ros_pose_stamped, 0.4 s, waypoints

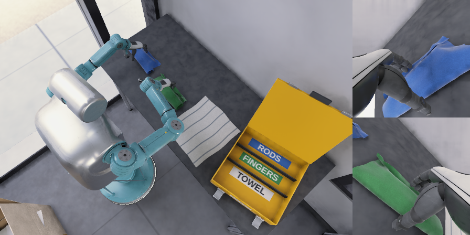R 528 36 37, 0 0 -100, 100 -10 0, 86, tips 15 -4 125, 21 97 125, 4 98 125. L 587 354 36, -1 0 -100, -100 9 1, 92, tips 15 7 125, 21 -101 126, 4 -100 126. Base. Camera 118 -579 1339, 24 31 -92, 73 -69 -4
right_pose: {position: {x: 0.5281, y: 0.0362, z: 0.0370}, orientation: {x: -0.740, y: -0.672, z: 0.001, w: 0.002}}
right_gripper: {position: 0.0862}
right_thumb: {thumb_x: 0.0150, thumb_y: -0.0037, thumb_z: 0.1247}
right_index: {index_x: 0.0211, index_y: 0.0974, index_z: 0.1255}
right_middle: {middle_x: 0.0039, middle_y: 0.0976, middle_z: 0.1253}
left_pose: {position: {x: 0.5872, y: 0.3538, z: 0.0358}, orientation: {x: 0.673, y: -0.740, z: -0.004, w: 0.000}}
left_gripper: {position: 0.0922}
left_thumb: {thumb_x: 0.0150, thumb_y: 0.0069, thumb_z: 0.1246}
left_index: {index_x: 0.0211, index_y: -0.1005, index_z: 0.1255}
left_middle: {middle_x: 0.0042, middle_y: -0.1000, middle_z: 0.1256}
base: {forward: 0.0000, left: 0.0000, turn_left: 0.000}

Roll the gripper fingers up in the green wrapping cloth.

right_pose: {position: {x: 0.5290, y: 0.0355, z: 0.0327}, orientation: {x: -0.740, y: -0.672, z: 0.001, w: 0.002}}
right_gripper: {position: 0.0867}
right_thumb: {thumb_x: 0.0152, thumb_y: -0.0041, thumb_z: 0.1246}
right_index: {index_x: 0.0210, index_y: 0.0975, index_z: 0.1255}
right_middle: {middle_x: 0.0040, middle_y: 0.0978, middle_z: 0.1253}
left_pose: {position: {x: 0.5880, y: 0.3531, z: 0.0324}, orientation: {x: 0.673, y: -0.740, z: -0.003, w: 0.000}}
left_thumb: {thumb_x: 0.0151, thumb_y: 0.0065, thumb_z: 0.1247}
left_index: {index_x: 0.0211, index_y: -0.1005, index_z: 0.1256}
left_middle: {middle_x: 0.0043, middle_y: -0.0994, middle_z: 0.1256}
base: {forward: -0.0003, left: -0.0008, turn_left: 0.000}
